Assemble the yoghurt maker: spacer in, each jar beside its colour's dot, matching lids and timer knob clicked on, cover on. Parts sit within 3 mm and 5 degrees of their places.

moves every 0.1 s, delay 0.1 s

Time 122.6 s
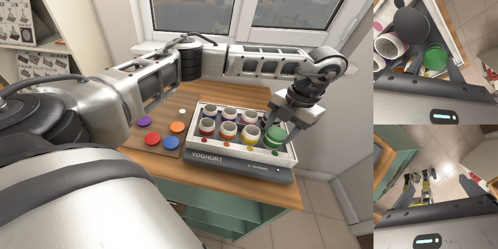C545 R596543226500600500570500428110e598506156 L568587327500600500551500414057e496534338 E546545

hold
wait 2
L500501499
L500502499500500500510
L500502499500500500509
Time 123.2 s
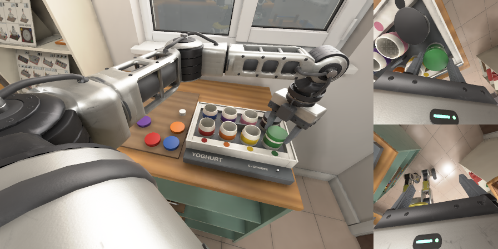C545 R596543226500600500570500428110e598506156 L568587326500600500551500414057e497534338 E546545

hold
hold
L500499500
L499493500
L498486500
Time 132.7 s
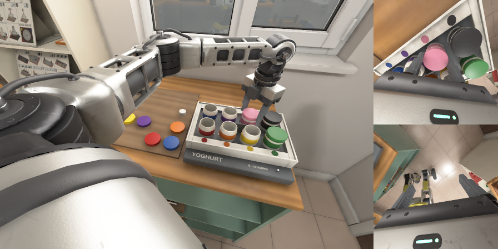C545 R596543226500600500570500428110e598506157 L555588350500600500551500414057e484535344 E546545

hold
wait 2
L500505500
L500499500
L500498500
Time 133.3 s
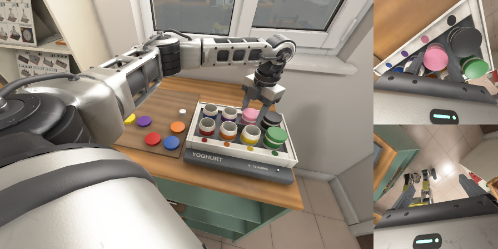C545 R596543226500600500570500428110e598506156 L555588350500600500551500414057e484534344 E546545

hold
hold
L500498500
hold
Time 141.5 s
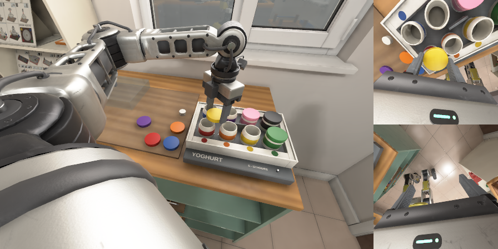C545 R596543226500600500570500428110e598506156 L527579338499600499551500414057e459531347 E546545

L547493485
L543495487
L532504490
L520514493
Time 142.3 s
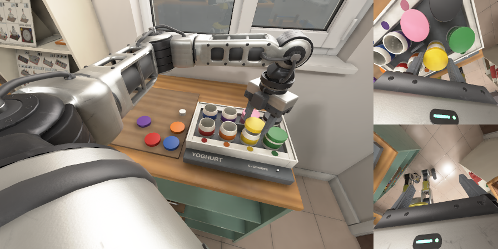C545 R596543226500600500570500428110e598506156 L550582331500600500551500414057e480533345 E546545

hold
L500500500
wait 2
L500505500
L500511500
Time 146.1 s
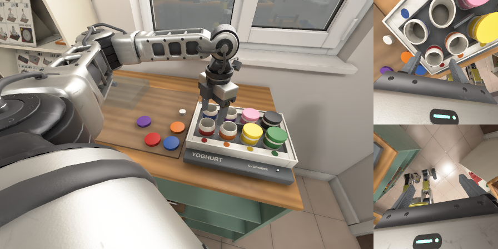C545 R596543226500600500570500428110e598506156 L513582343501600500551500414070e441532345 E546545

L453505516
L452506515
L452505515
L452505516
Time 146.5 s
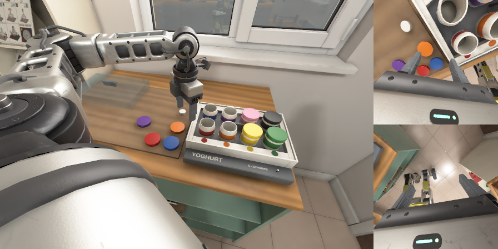C545 R596543226500600500570500428110e598506156 L492584350501600500551500414070e421531336 E546545

L452506516
L453506515
L452505515
L453506516e475498475
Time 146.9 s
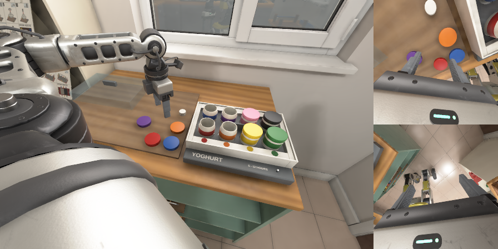C545 R596543226500600500570500428110e598506156 L473586356500600500551500414070e409530327 E546545

L456513514
L463519512
L474526508
L486529505
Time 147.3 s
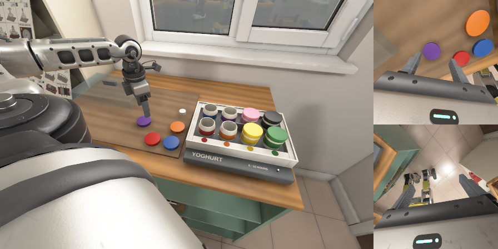C545 R596543226500600500570500428110e598506156 L455594362500600500551500414070e400528316 E546545

L495524502
L499515500
L500506500
hold
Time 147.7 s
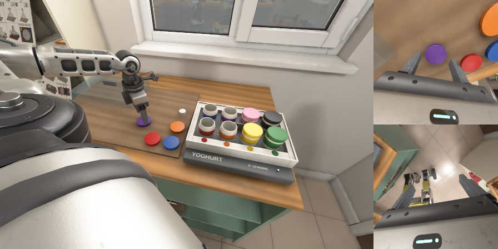C545 R596543226500600500570500428110e598505156 L453601362500600500551500414070e401527317 E546545

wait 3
L500504500
L501508500
L501512500
L500513500
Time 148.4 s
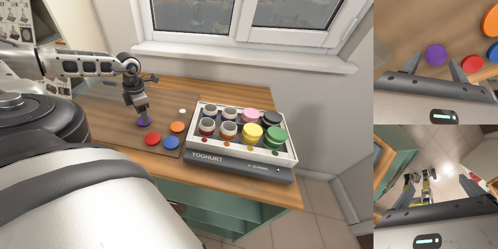C545 R596543226500600500570500428110e598506156 L453604362500600500551500414070e401528318 E546545

L500511500
L500507500
L500503500
hold
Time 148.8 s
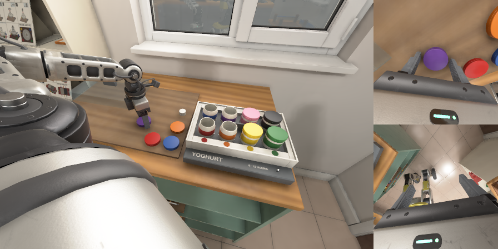C545 R596543226500600500570500428110e598506156 L453608362500600500551500414070e402528318 E546545

hold
L500500500500500500476
hold
hold
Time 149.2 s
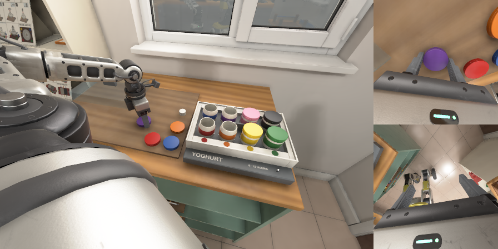C545 R596543226500600500570500428110e598506156 L453608362500600500551500414057e402528318 E546545

hold
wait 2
L500493500
L501484500
L506473499
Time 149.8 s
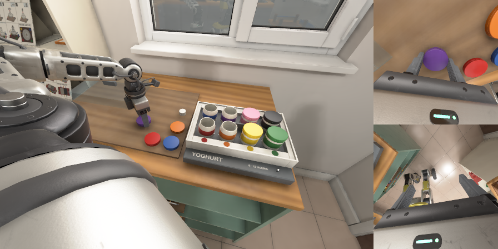C545 R596543226500600500570500428110e598505156 L454605362500600500551500414057e401527318 E546545

L515466498
L529470498
L541478496
L548484496
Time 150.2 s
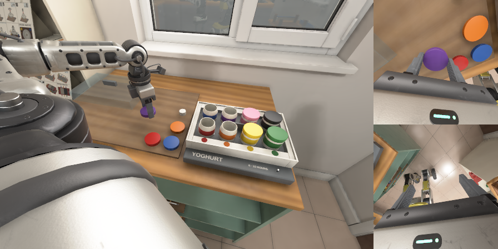C545 R596543226500600500570500428110e598505156 L465592361500600500551500414057e405529322 E546545

L551487495
L552488495
L552489496e537503529
L551489496e540500526
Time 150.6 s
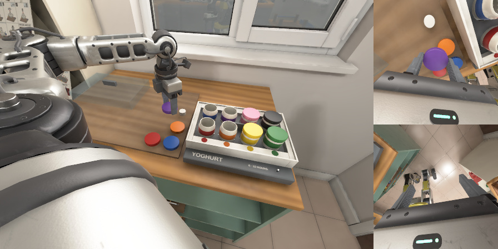C545 R596543226500600500570500428110e598506156 L488587359500600500551500414057e420532335 E546545

L551488495e543499524
L551488495
L551488496
L551489495
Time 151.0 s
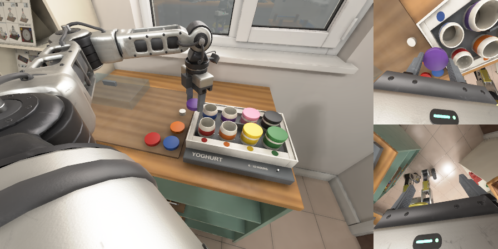C545 R596543226500600500570500428110e598506156 L511581357500600500551500414057e440531344 E546545

L551489495
L548489495
L543492496
L533501497
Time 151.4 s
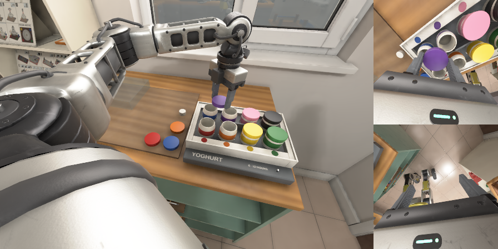C545 R596543226500600500570500428110e598506156 L532577355500600499551500414057e461530347 E546545

L521511498
L510515499
L503513500
L500508500
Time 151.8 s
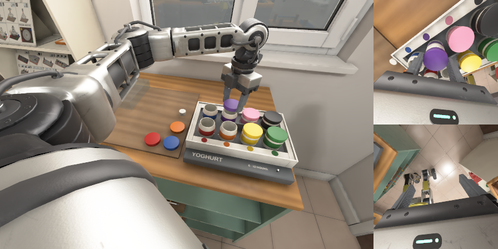C545 R596543226500600500570500428110e598506156 L538582354500600500551500414057e466532347 E546545

hold
hold
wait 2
L500504501
L499510501
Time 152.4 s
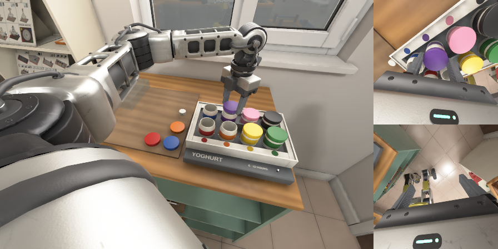C545 R596543226500600500570500428110e598506156 L538583354500600500551500414057e466532347 E546545

L499513501
L500514501
L500513500
L500512499
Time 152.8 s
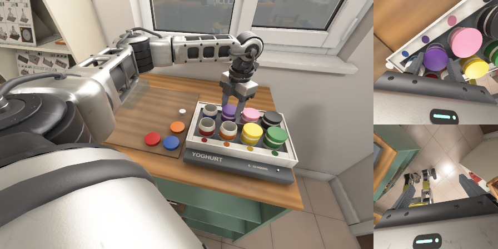C545 R596543226500600500570500428110e598506156 L538588355500600500551500414057e466535347 E546545

L500512500
hold
hold
L499505500
L500499500
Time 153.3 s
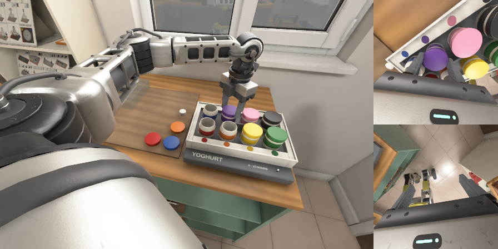C545 R596543226500600500570500428110e598506156 L538588355501600500551500414057e466535347 E546545

L500497500
hold
hold
hold
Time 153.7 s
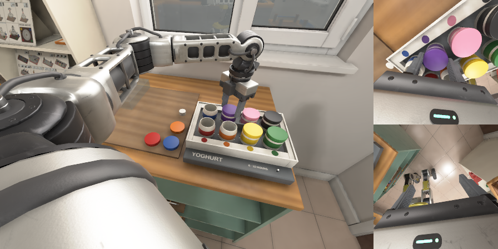C545 R596543226500600500570500428110e598506156 L538587355500600500551500414057e466534347 E546545

hold
L500501500
L500502500500500500510
L500502500500500500509
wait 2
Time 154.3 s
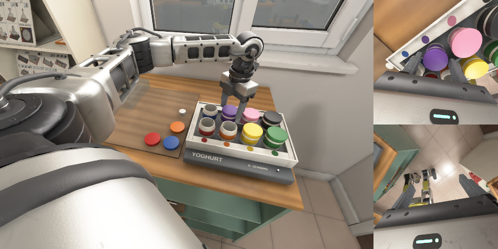C545 R596543226500600500570500428110e598506156 L538588355500600500551500414066e466535347 E546545

L500499500
L500493500
L499485500
L493477500
L485473500500500500504
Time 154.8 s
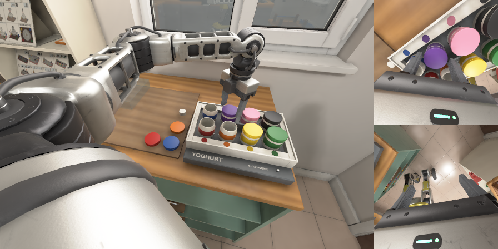C545 R596543226500600500570500428110e598506156 L537584354500600500551500414066e466533347 E546545

L471482499
L458496499
L450507499e451500495
L447511498e450499491
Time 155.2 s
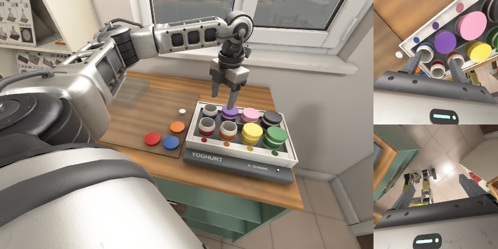C545 R596543226500600500570500428110e598506156 L522577354501600500551500414070e448531346 E546545

L447512498
L448514499
L452521499
L459530499
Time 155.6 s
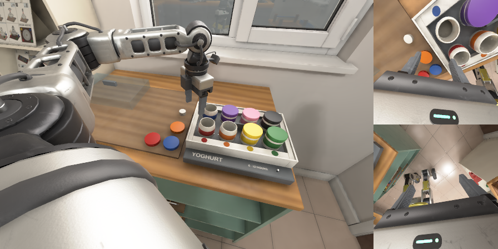C545 R596543226500600500570500428110e598506156 L502582354501600500551500414070e431531341 E546545

L472535499
L485536500
L494528500
L499517500
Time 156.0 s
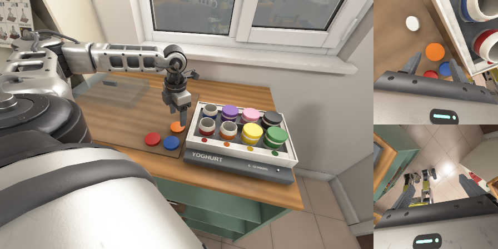C545 R596543226500600500570500428110e598506156 L489599353500600500551500414070e420533335 E546545

L500507500
L500502500
hold
hold
hold
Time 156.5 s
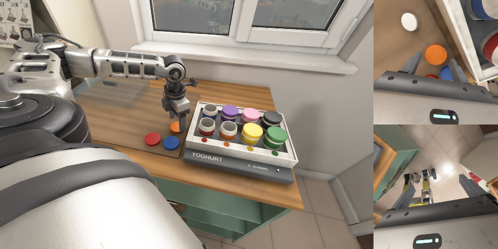C545 R596543226500600500570500428110e598506156 L489602353500600500551500414070e420534335 E546545

L500503500
L501507500
L501512500
L500513500
L500510500
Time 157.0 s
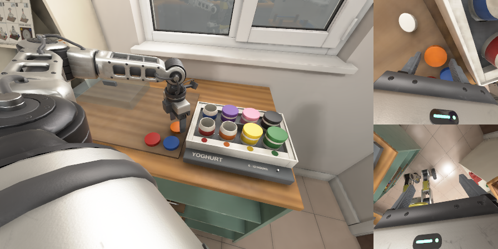C545 R596543226500600500570500428110e598506156 L489605353500600500551500414070e421534336 E546545

L500507500
hold
hold
L500500500500500500476
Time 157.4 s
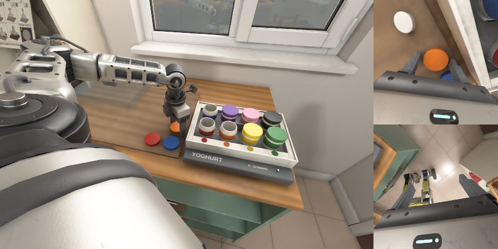C545 R596543226500600500570500428110e598506156 L489608353500600500551500414070e421535336 E546545

hold
hold
hold
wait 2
L500494500
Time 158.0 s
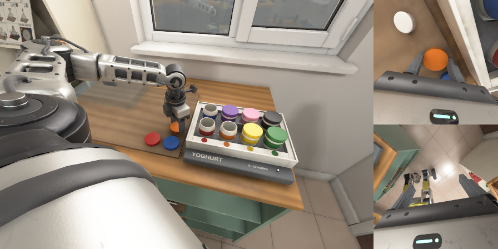C545 R596543226500600500570500428110e598506156 L489608353500600500551500414057e421535336 E546545

L500486499
L501474499
L504464499
L510459496
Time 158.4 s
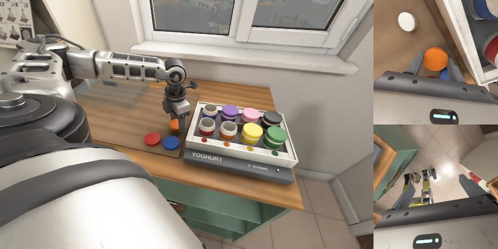C545 R596543226500600500570500428110e598506156 L489599353500600500551500414057e420533335 E546545

L518458493
L528464489e523495514
L535473486e532495517
L540482484e539495518
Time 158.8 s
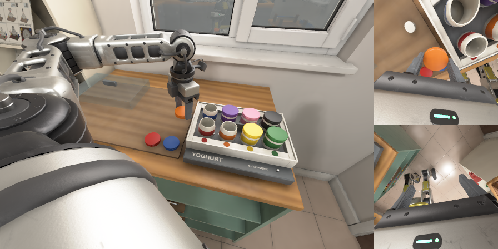C545 R596543226500600500570500428110e598506156 L499583349500600500551500414057e429531340 E546545

L544488482
L545491481
L544493481
L541494483
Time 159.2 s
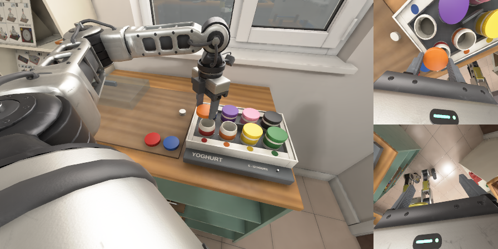C545 R596543226500600500570500428110e598506156 L518577341500600500551500414057e449530346 E546545

L536497485
L526506489
L516514494
L507515497
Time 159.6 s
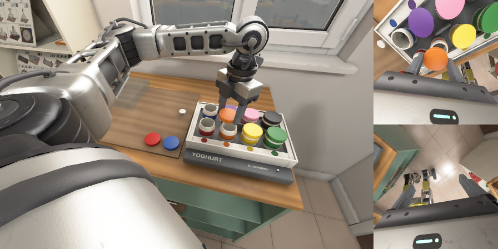C545 R596543226500600500570500428110e598506156 L532578335500600500551500414057e462531347 E546545

L502512499
L500506500
hold
hold
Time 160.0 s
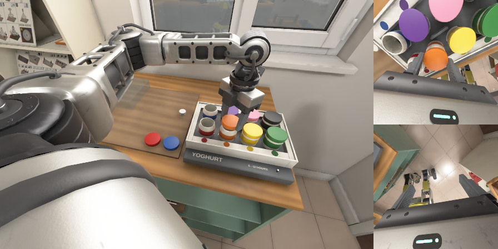C545 R596543226500600500570500428110e598506156 L533582335500600500551500414057e462533347 E546545

hold
hold
L500506500
L500511500
L499514500
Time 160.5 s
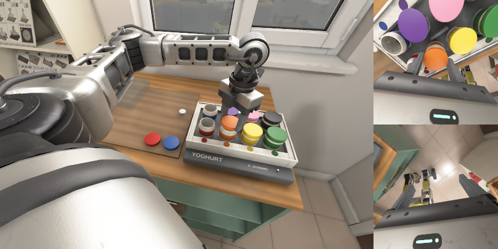C545 R596543226500600500570500428110e598506156 L533585335500600500551500414057e462534347 E546545

L500514500
L500513500
L500513500
L500513500
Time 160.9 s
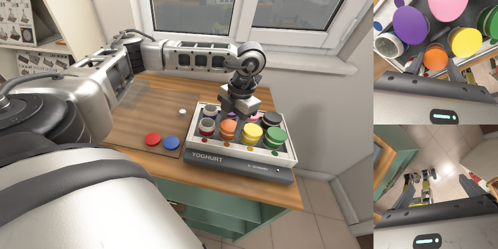C545 R596543226500600500570500428110e598506157 L533588335501600500551500414057e462535348 E546545

L499513500500500501500
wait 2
L499506500
L500499500
L500498500
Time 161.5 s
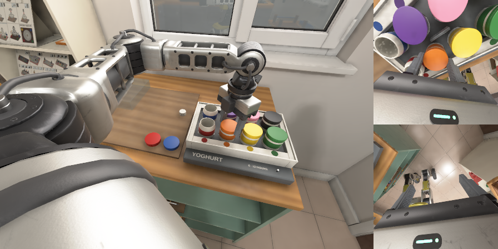C545 R596543226500600500570500428110e598506156 L533588335501600500551500414057e462535347 E546545

hold
hold
L500499500
hold
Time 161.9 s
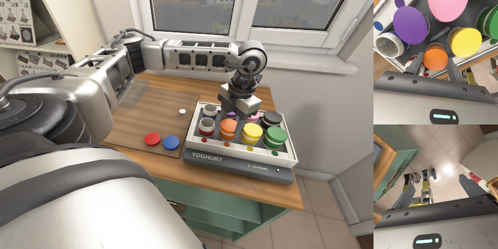C545 R596543226500600500570500428110e598506156 L533587335500600500551500414057e462535347 E546545

hold
L500501500
L500502500500500500510
L500502500500500500509
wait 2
